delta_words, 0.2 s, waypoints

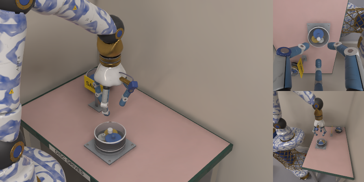R -53 764 965, 0 100 1, -96 0 -29, 55, tips 0 -35 146, 31 17 147, -31 18 147. Base. Camera 939, 2 59 80, 100 -3 0

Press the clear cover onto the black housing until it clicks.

R up 12 tipaway 0 open 1t500500501i500500500m500500500 B500500500
